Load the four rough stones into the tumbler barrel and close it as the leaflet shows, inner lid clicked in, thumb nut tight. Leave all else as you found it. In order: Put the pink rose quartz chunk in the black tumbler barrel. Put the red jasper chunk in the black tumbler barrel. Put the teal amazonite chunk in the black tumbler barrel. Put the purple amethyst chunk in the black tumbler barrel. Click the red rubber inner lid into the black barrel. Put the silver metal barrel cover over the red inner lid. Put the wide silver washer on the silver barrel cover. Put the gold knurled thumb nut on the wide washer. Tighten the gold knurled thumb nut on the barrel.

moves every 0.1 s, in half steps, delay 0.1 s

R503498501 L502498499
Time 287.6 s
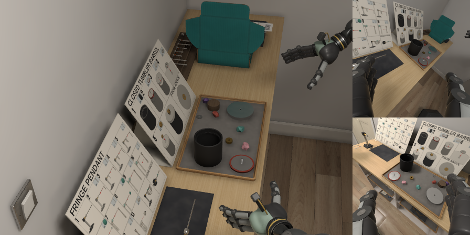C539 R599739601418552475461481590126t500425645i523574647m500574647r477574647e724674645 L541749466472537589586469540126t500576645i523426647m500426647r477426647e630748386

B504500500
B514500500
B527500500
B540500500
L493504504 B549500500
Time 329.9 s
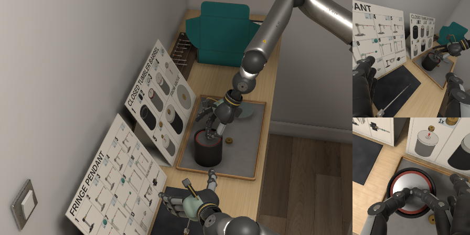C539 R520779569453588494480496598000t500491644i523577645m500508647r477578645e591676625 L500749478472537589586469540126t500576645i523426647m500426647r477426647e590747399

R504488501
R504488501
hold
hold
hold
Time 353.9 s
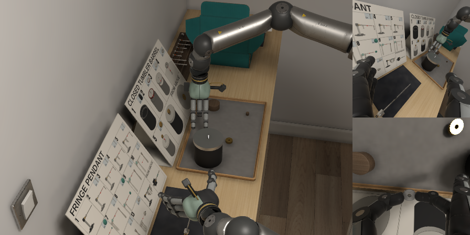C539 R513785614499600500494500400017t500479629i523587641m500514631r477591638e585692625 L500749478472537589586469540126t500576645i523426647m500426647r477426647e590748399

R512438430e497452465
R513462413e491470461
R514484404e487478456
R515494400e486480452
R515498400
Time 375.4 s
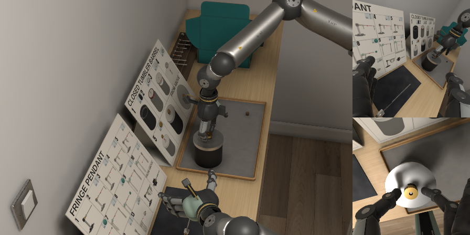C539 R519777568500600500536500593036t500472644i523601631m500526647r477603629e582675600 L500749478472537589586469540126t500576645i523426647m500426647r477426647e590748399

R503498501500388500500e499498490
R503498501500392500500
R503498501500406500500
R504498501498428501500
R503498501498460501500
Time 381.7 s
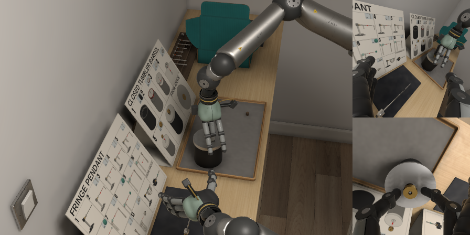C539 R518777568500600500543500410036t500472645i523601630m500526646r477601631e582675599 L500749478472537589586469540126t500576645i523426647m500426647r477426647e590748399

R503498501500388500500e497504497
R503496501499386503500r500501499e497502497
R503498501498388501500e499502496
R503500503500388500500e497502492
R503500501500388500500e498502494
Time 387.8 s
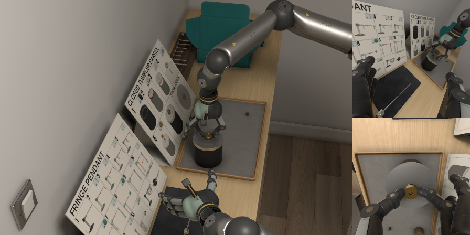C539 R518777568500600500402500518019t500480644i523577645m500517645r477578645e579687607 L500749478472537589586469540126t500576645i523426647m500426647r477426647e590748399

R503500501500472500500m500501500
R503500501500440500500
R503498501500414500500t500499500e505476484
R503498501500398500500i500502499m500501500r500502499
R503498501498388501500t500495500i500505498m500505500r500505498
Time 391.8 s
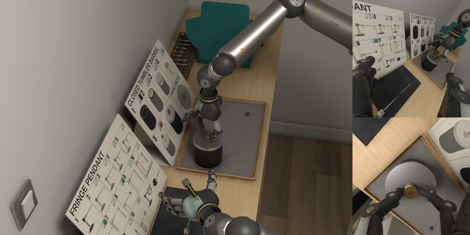C539 R518777568500600500437500577022t500478645i523602630m500518647r477603629e584671597 L500749478472537589586469540126t500576645i523426647m500426647r477426647e590748399

R503502501500528500500t500521491i500494505m500473487r500494505
R503502501500556500500i500494505r500494505
R503502501500584500500i500494505r500494505
R503500501500604500500t500519492i500493505r500493505
R503500503500612500500i500493504r500493504
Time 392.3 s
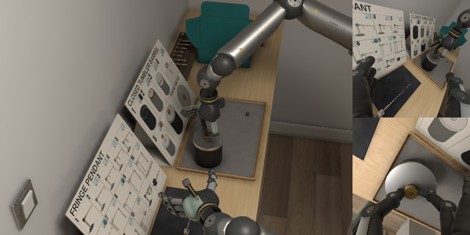C539 R518777568500600500480500598019t500480644i523594637m500517646r477594636e582675600 L500749478472537589586469540126t500576645i523426647m500426647r477426647e590748399

R503500501500612500500i500496503r500493504
R504500501500614500500i500495503r500493504
R504500501500612500500i500495503r500493504
R503500501499612498500i500498501r500493504
R504500501499612498500i500498501r500493503
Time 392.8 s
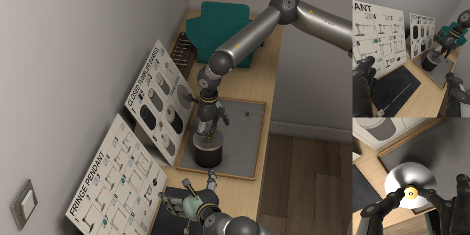C539 R518777568500600500575500566019t500480644i523585642m500517646r477583642e580683605 L500749478472537589586469540126t500576645i523426647m500426647r477426647e590748399

R504500501500612500500e492514496
R503500501502612499500e499498492
R504500501502612499500i500498501e497502491
R502500499500614500500e498502494
R503500501500612500500e499502496
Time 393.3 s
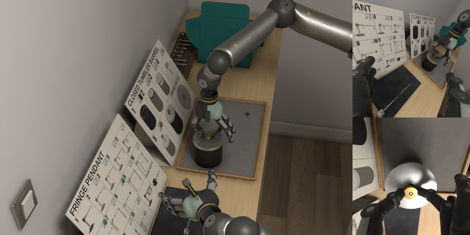C539 R519777568500600500597500478019t500480644i523584643m500517646r477577645e579685606 L500749478472537589586469540126t500576645i523426647m500426647r477426647e590748399

R503500501500614500500e496506495
R503500501500614500500i500498501m500473487e496504495
R503500501500612500500e497500492
R503500501500612500500e496506495
R503500501500612500500e496506495
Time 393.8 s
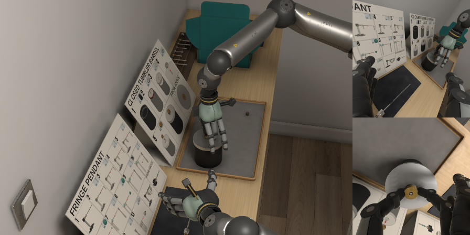C539 R518777568500600500528500404019t500480644i523582644m500517646r477577645e579684606 L500749478472537589586469540126t500576645i523426647m500426647r477426647e590748399

R503500501500612500500e497500492
R503500501500612500500e495504491
R503500501500614500500e495504491
R503500501500612500500e496506495
R503500501500614500500e496506495
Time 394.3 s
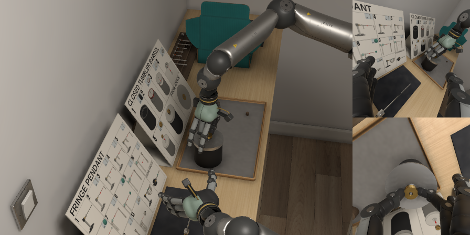C539 R518777568500600500424500436019t500480644i523581644m500517646r477577645e579685606 L500749478472537589586469540126t500576645i523426647m500426647r477426647e590748399

R503500503500610500500e498500494
R503500503500594500500
R503500501500572500500e495512498
R503500501500540500500
R503500501500514500500
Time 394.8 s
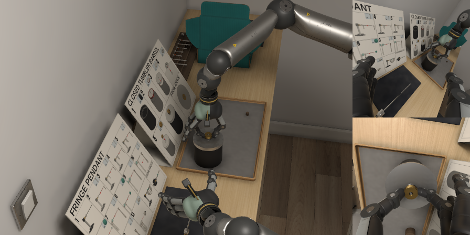C539 R518778568500600500401500514019t500480644i523581644m500517646r477577645e579686606 L500749478472537589586469540126t500576645i523426647m500426647r477426647e590748399

hold
hold
Rt500514495m500479491
R503498501500496500500t500505499m500493498
R503498501500470500500t500499500m500500501
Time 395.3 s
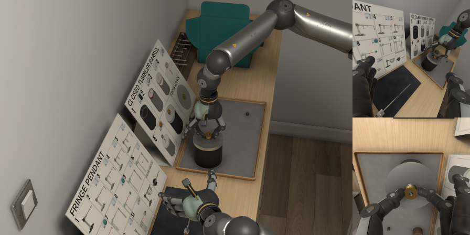C539 R518777568500600500401500516020t500480645i523581644m500517646r477577645e579686606 L500749478472537589586469540126t500576645i523426647m500426647r477426647e590748399

R503500501500440500500m500501500
R503500501500412500500t500500499e503480484
R503500501500392500500t500500499m500500499
R503498501498386501500t500497500i500501499m500503500r500502499
R503498501498384501500t500494500i500508495m500507500r500509495e507472478
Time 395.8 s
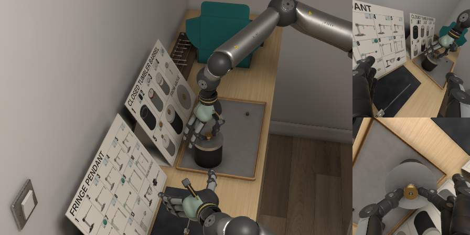C539 R518778568500600500422500438025t500477644i523581644m500520646r477578645e580681603 L500749478472537589586469540126t500576645i523426647m500426647r477426647e590748399

R503498501500384500500t500493500i500513492r500514493
R504498501501382502500t500495500i500513491r500518490
R504498501498382501500t500498500i500513491
R503498503500388500500t500501500i500510493r500510492
R503498501500404500500t500501500r500506495
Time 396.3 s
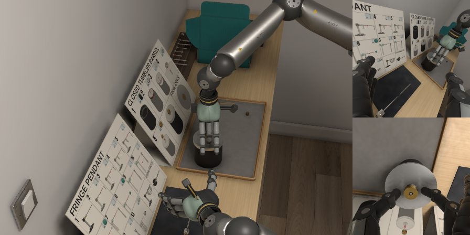C539 R518778568500600500519500402037t500471645i523600632m500526646r477598633e583673598 L500749478472537589586469540126t500576645i523426647m500426647r477426647e590748399

R504498501498426501500i500502498e497502499
R503498501498458501500i500502498
Ri500503497r500502498
hold
Rr500501499
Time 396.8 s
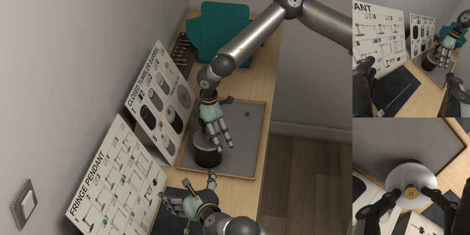C539 R518778568500600500552500414036t500472645i523600632m500526646r477601630e583673598 L500749478472537589586469540126t500576645i523426647m500426647r477426647e590748399

Rt500501500i500503498m500499500 L505498502
R504496501t500504500m500495500e497508503 L508498512501500502500
R505492502t500508500m500492500e496510506 L515500525499502504500
Rt500511500m500490500e496510506 L526502546498504507500
Rt500502500m500496499 L535506564499504511500
Rt500507497i500496503m500488495r500499500 L542508581498504513500
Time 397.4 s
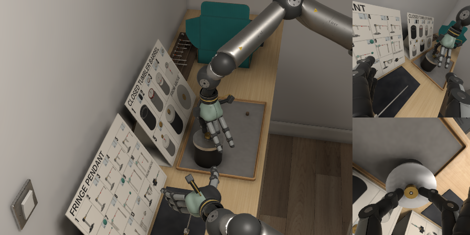C539 R519777568500600500551500414024t500478645i523602629m500520647r477601631e583674600 L503750484472536589588472539126t500576645i523426647m500426647r477426647e590750400

Rt500513494i500494505m500477490r500496503 L547508590499504515500
R503500501t500517493i500494505m500474488r500494505 L549508593499506515500
R503500501501504502500i500494505r500495504 L548508591499506515500
R502500499501526502500t500517493i500494505m500474488r500496503 L549508593499506515500
R502502499500552500500t500512496i500493505m500482493r500496503 L549508593499506515500
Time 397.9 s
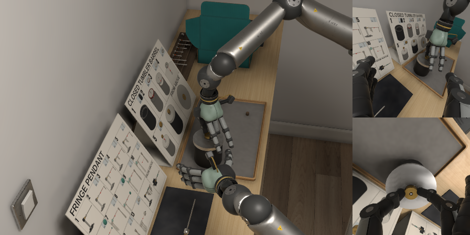C539 R519777568500600500548500412019t500480644i523595635m500517645r477593637e582675600 L516753510471534590593486535126t500576645i523426647m500426647r477426647e590762408

R501502502500578500500t500513495i500493504m500480492 L546514592499506515500
R501500502500598500500t500515494i500493504m500477490 L544520591499506515500
R501500502500606500500t500517493i500493504m500474488 L537538583499504511500
R501502502500608500500i500493504e490530508 L527560573499502509500
R501500504500606500500i500494503e493520504 L514578554500502506500
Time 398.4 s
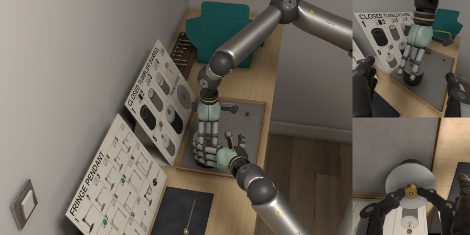C539 R519777568500600500479500402019t500480644i523586641m500517645r477589640e580681604 L525759531472532591595497531126t500576645i523426647m500426647r477426647e588770416

R503500503499606498500i500496502 L504590537
R503500503499606498500i500497501e493522504 L498588526
R503502503502602499500e497508499 L496578520
R505500503502588499500e499502496 L498556513
R505500503500568500500 L501532508
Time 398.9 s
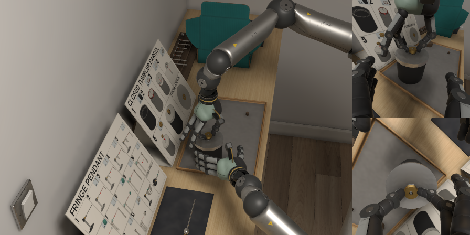C539 R518777568500600500404500471019t500480644i523579645m500517645r477589640e579685605 L526783542472531591596500529126t500576645i523426647m500426647r477426647e597782426

R503500503500540500500 L501514504
hold
L503498501
hold
hold
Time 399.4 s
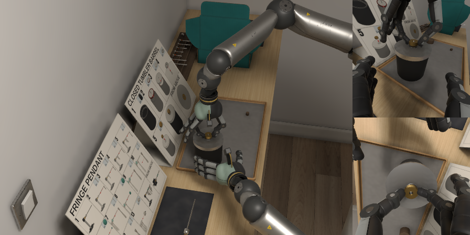C539 R518777568500600500400500495019t500480644i523578645m500517645r477589640e579686606 L526786543472531591596500529126t500576645i523426647m500426647r477426647e598783426

L503498501
L503496501
L505496503
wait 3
Rt500508497m500486495
R503498501500496500500t500501500m500499500
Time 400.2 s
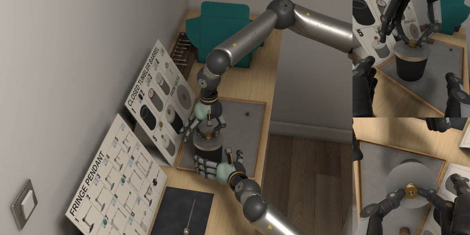C539 R518777568500600500400500495019t500480644i523578645m500517645r477589640e579686606 L526786543472531591596500529126t500576645i523426647m500426647r477426647e598783426

R503498501500472500500t500499500m500501500
R503498501500442500500e502486489
R503498501500414500500t500499500
R504498499498396501500m500500499e507472483
R504498499498388501500t500496500m500503500
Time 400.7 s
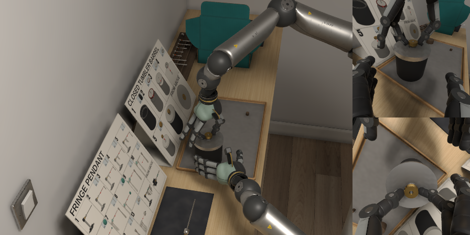C539 R518777568500600500414500449024t500478644i523578645m500520646r477589640e580683604 L526786543472531591596500529126t500576645i523426647m500426647r477426647e598783426

R504496501500384500500t500496500m500504500
R503498501500386500500i500502499r500501499
R503498501498386501500i500512494m500503500r500507495e507472478
R503498503498386501500t500498501i500514492m500502501r500506496e506480485
R503498503499386503500i500514492m500502501r500511491e502492493
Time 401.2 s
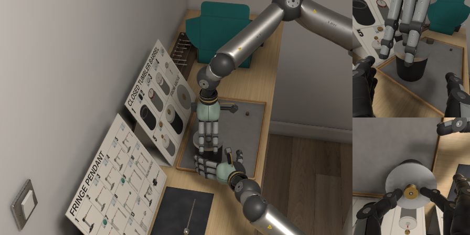C539 R519777568500600500514500401032t500474644i523588640m500524646r477593637e582674599 L526785543472531591596500529126t500576645i523426647m500426647r477426647e598783426

R504500501501386502500i500513491e501500496 L501504508
R503498501500386500500t500499500i500510492r500507494e498502494 L499512517
R503498501500386500500e499500496 L496520533
R503498503498386501500i500503497r500503498e497502499 L493526547
R503498503498386501500e497504499 L487528555
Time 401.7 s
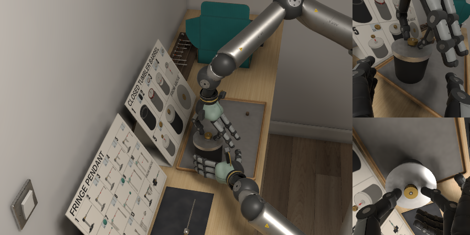C539 R519777568500600500593500464035t500473645i523599633m500526647r477602630e583673599 L525790549472530591596500529126t500576645i523426647m500426647r477426647e597786432

R503498501500386500500i500503498e498502494 L485526556
R503500501500386500500e500500494 L485524556
R503498501500386500500i500504497r500501499e499502498 L486522551
R503498501498386501500e498506501 L490516539
R503498501498388501500e498504501 L496508527
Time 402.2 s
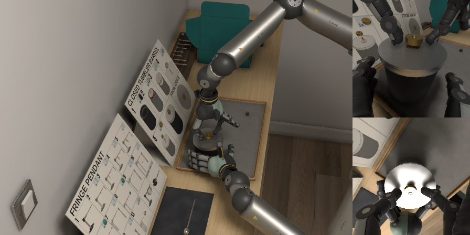C539 R519777569500600500583500556035t500473645i523602629m500526647r477601630e583673598 L521796562472530591596500529126t500576645i523426647m500426647r477426647e593789443

R503498501501406502500e496510506 L500504513
R503498501501428502500e492516509
R503500501500460500500
hold
R504498501500498500500
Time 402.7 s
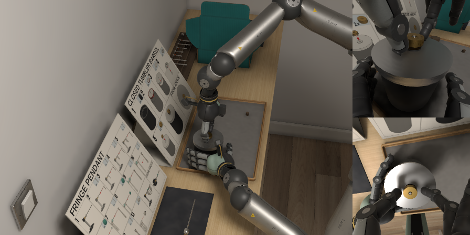C539 R518777569500600500532500595035t500473645i523601630m500526647r477601630e582674600 L520797564472531591596500529126t500576645i523426647m500426647r477426647e592790446

hold
R503498501 Lt500498500i500502500m500502500r500502500
Lt500495500i500505500m500505500r500505500
L503498501499500503500t500492500i500508500m500508500r500508500
Lt500490500i500510500m500510500r500510500
L503498501500500500500t500490500i500510500m500510500r500510500
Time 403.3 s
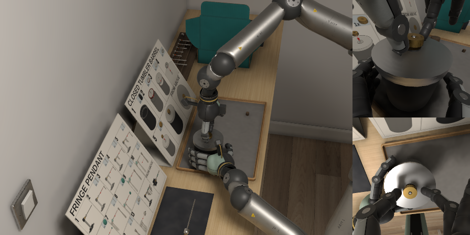C539 R519777569500600500532500595035t500473645i523601630m500526647r477601630e582674600 L520797564472531591596501529118t500569645i523433647m500433647r477433647e592790446

Lt500492500i500511500m500511500r500511500
Lt500493500i500511500m500511500r500511500
Lt500494500i500511500m500511500r500511500
Lt500493499i500498500m500498500r500498500
Lt500499500i500499500m500499500r500499500
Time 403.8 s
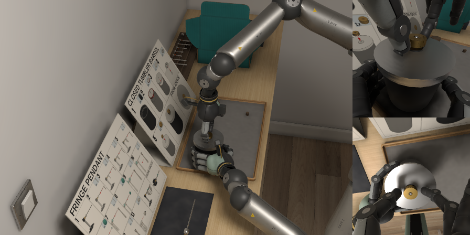C539 R518777569500600500532500595035t500473645i523601630m500526647r477601630e582674600 L520797564472531591596500530096t500559645i523446647m500445647r477446647e592790446

Lt500493501i500506500m500506500r500506500
Lt500483502i500515501m500515501r500515501
Lt500474500i500518500m500518500r500518500
Rt500501500m500498500
R504498501t500505500m500495500 Lt500471499i500519500m500519500r500518500
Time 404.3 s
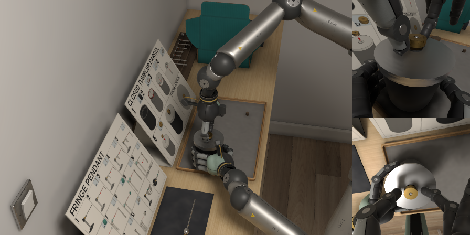C539 R518777569500600500532500595035t500473645i523601630m500525647r477601630e582674600 L520797564472531591596500530093t500558646i523447647m500447647r477447647e592790446

R504496501t500508500m500491500 Li500518500m500518500
R504496501t500510500m500495500
Rt500505500m500495500
Rt500504499i500501499m500492498r500501499
R503500503t500514494i500499501m500475489r500499501
R503502501t500523489i500496504m500463479r500496504
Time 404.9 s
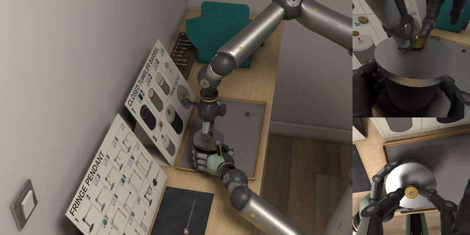C539 R519777568500600500532500595022t500479645i523601631m500519647r477601631e582674600 L520797564472531591596500530093t500557646i523447647m500447647r477448647e592790446

Rt500524488i500493506m500463478r500493506
R504500501500504500500t500524489i500492506m500464480r500492506 L503498501500500500500
R504500501500516500500t500524489i500494505m500463480r500494505
R504500501500556500500t500522490i500494504m500466482r500494504 L503498501
R504500499500596500500t500524489i500494504m500462479r500494504
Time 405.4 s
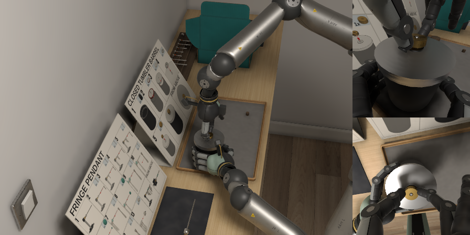C539 R519777569500600500536500593018t500481644i523593637m500517646r477593637e582675600 L520797564472531591596500529093t500557646i523447647m500447647r477448647e592790446

R504500499500614500500
R504500499500610500500i500496503r500496502
R503500497498570501500
Ri500499500m500463479r500497501
R502500495500504500500i500502499r500496502
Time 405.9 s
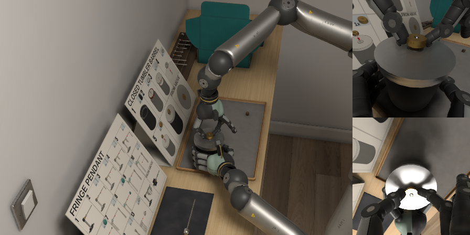C539 R519777569500600500595500532018t500481644i523587642m500517646r477585642e580682605 L520797564472531591596500529093t500557646i523447647m500447647r477448647e592790445

Rt500523489m500463480r500495502
Rr500495502
R501500497498502501500
R502500499498512501500r500497501
R502500499500524500500
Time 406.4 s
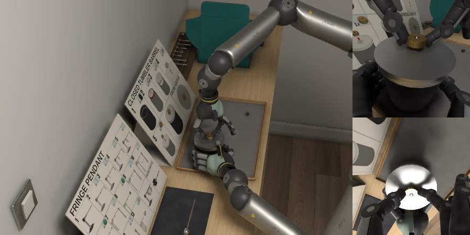C539 R519777569500600500595500530018t500481644i523587641m500517646r477579644e580682605 L520797564472531591596500529093t500557646i523447647m500447647r477448647e592790446

R502500499501518502500
hold
R502500499
hold
R502500499498504501500
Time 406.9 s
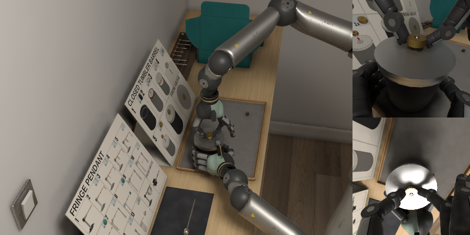C539 R519777569500600500598500521018t500481644i523587641m500517646r477577645e580683605 L520797564472531591596500529093t500557646i523447647m500447647r477448647e592790446

R502500499498524501500
R502500499500542500500
R503500501500532500500
hold
hold
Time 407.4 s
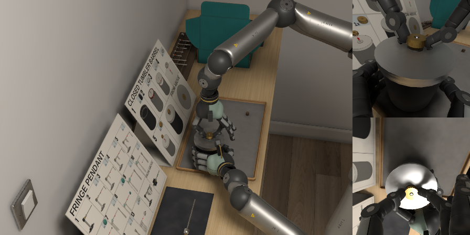C539 R519778569500600500600500500018t500481644i523587641m500517646r477577645e580684606 L520797564472531591596500529093t500557646i523447647m500447647r477448647e592790446

R501500502500536500500
R501500502500566500500e499502496
R501498502500550500500
hold
R501500497501504502500
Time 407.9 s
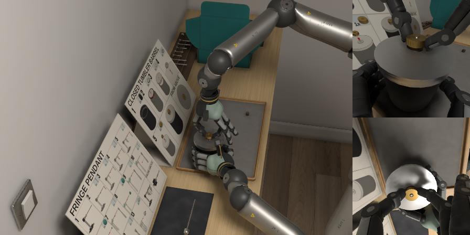C539 R519777569501600500595499469017t500482644i523587641m500517646r477577645e580684606 L520797564472531591596500529093t500557646i523447647m500447647r477448647e592790446

Rt500522490m500465480
hold
R499498498t500517493m500473487
R500498500t500506498i500501500m500490497
R502498499498500501500t500499500m500500501
hold
Rt500499500i500500501m500500499
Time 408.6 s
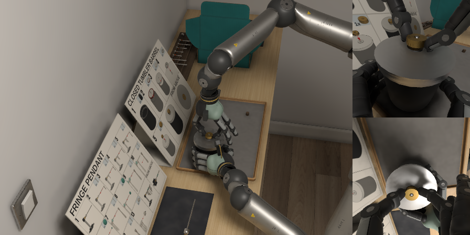C539 R519777569500600500595500468022t500480644i523587641m500519647r477577645e580684606 L520797564472531591596500529093t500557646i523447647m500447647r477448647e592790446

Rm500500499
R502498499501496502500t500497500i500501500m500502499r500502499
R503498501501474502500t500493500i500505496m500507499r500509496
R503498501500452500500t500491500m500507499r500516491
R503498503500442500500t500495500i500509493m500505500r500514492
